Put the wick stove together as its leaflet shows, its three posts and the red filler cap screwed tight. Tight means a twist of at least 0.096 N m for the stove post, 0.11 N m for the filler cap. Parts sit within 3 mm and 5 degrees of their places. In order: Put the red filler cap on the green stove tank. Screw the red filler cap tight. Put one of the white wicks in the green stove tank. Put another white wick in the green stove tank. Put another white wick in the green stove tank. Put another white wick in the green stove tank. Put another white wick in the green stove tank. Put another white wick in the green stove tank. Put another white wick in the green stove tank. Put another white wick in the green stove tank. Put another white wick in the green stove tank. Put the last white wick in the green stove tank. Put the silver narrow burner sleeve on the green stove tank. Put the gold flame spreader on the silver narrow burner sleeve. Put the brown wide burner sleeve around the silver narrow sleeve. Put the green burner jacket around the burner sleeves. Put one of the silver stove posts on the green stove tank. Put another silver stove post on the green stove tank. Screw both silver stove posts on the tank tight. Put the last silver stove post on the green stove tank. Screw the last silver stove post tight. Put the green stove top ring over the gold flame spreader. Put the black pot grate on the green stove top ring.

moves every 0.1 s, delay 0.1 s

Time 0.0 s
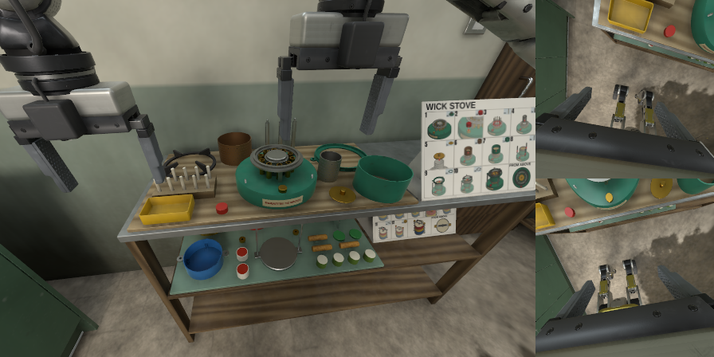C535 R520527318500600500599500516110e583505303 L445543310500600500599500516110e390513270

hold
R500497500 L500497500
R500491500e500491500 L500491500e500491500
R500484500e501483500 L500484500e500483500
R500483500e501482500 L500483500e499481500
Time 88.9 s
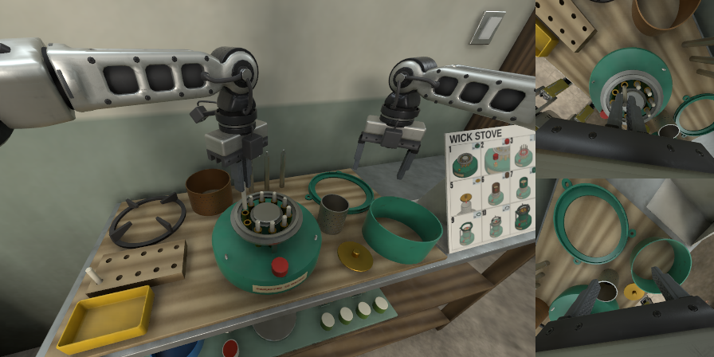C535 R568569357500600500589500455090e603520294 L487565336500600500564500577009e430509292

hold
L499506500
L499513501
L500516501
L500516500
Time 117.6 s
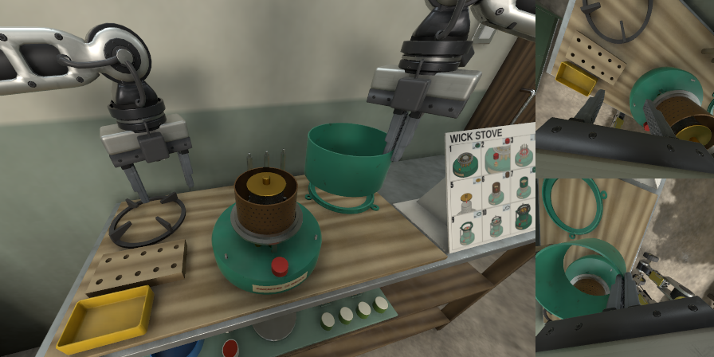C535 R546539326500600500575499434003e602507290 L448561324500600500582500557068e394508273

R457491505501482500500 L451520495499496500500
R457496506500482500500 L462516496500497500500
R457502506500482501500 L474511498500498501500
R462514505501484501500e473499515 L487506499500499501500
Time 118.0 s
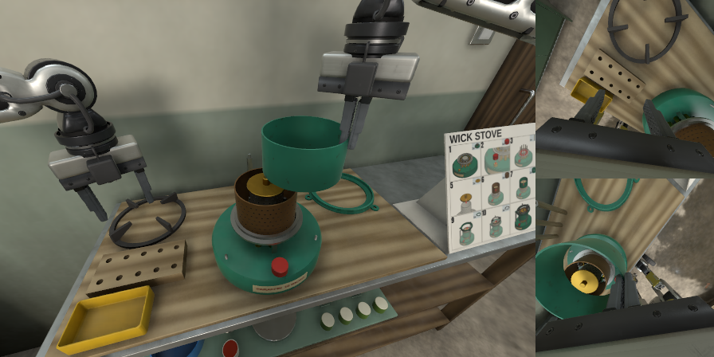C535 R528537328501600500590499457003e588503300 L430568323501600500579500562068e385514265

R470525504501487501500e481505512
R483538503500493501500e494514509
R495546501500497501500e502519507
R501540500
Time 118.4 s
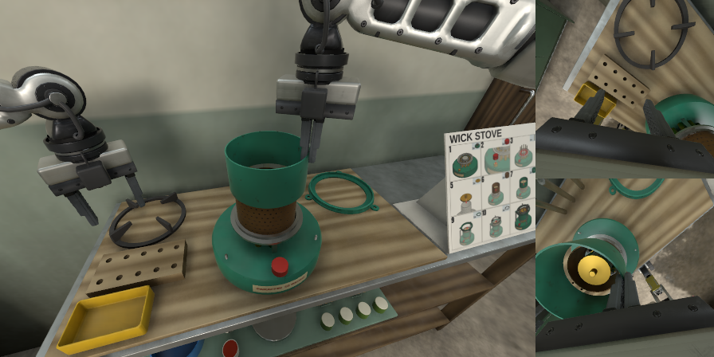C535 R517549330501600500596500472003e583508304 L427569323500600500578500562068e385514264

R501527500
R500513500
hold
L500500500
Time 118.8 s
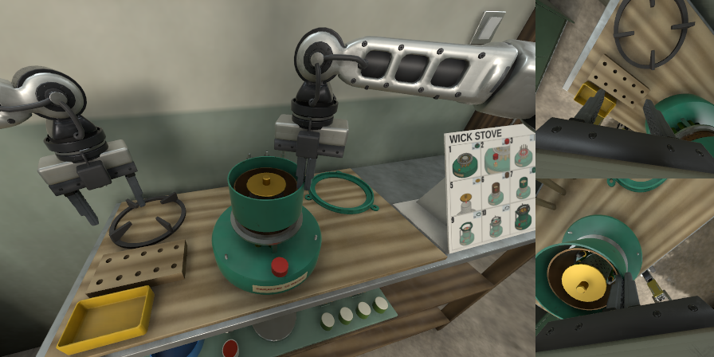C535 R517560330500600500596500472003e584512304 L427569323500600500578500562068e385514264

hold
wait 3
R500505500500500501500
R501510500
R501513500
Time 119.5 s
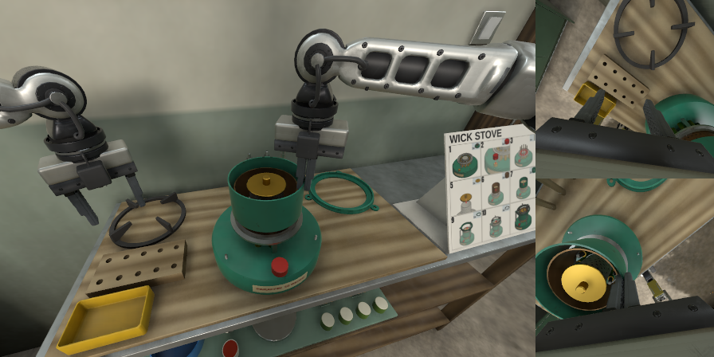C535 R517561330500600500596500472003e585513305 L427569323500600500578500562068e385514264

R500511500500500501500
R500510500
R500509500
R500506500
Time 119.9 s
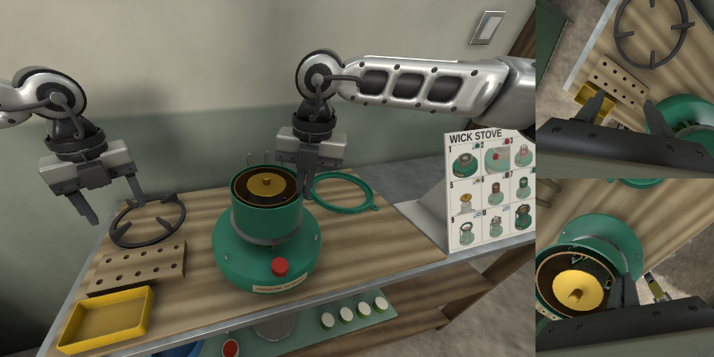C535 R518566330499600500596501472003e586515305 L427569323500600500578500562068e385514264

hold
hold
R500501500500500500515
R501501499500500500505 L500498500
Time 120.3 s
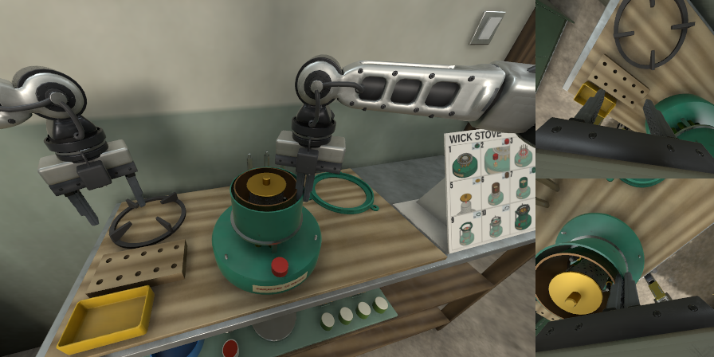C535 R517567330499600500596501472003e585515305 L427569323500600500578500562068e385514264

L500490500
R499501500 L499480501
R500493500 L500468500
R501484500 L501459500e506482498
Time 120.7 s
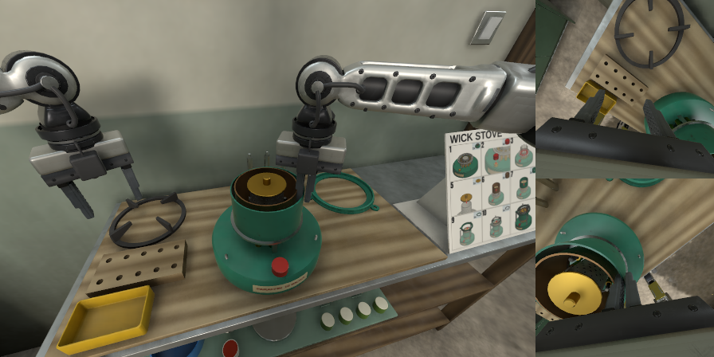C535 R518566329499600500596501472005e586515305 L427561323500600500578500562068e386511264

R500474500 L500456500e508480499
R500470500 L500459500e508483500
R500475500 L500468500e506487500
R500484500 L500479500
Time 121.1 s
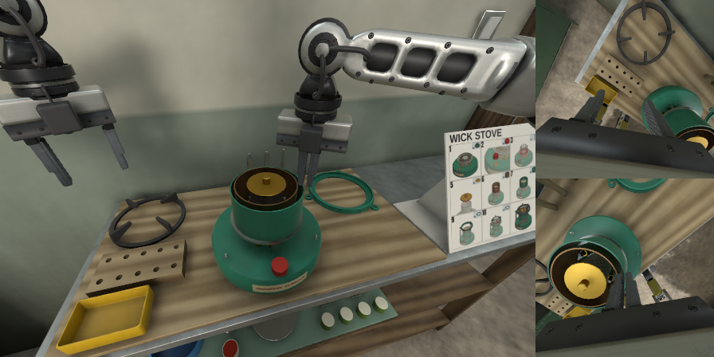C535 R518555330499600500596501472005e585510304 L427544323500600500578500562068e389504264

R500492500 L500490500
R500497500
L500500500
hold
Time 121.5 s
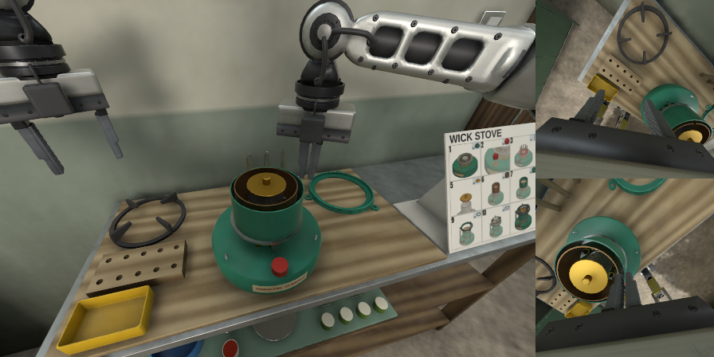C535 R518553330499600500596501472005e585509304 L427541323500600500578500562068e389503264

B500500501
B500500508
B500500522
L499500500 B500500538
R498500500 L498500500 B500500552
